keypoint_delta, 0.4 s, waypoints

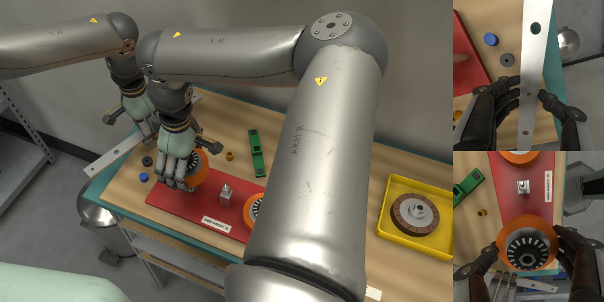R -114 702 464, -1 100 0, -42 0 -91, 92, tips 0 -57 145, 23 47 147, 0 53 147, -23 48 146. L -232 767 616, 0 100 -1, -71 1 71, 26, tips 0 23 145, 23 -20 147, 0 -20 146, -23 -20 146. Base. Camera 838, -3 82 58, 100 4 0

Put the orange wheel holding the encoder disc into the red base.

R501504499492500488505500515t500536496i500479498m500477499r500479498 L501499500509500490488501511t500473488i500516494m500515494r500515495 B500500500
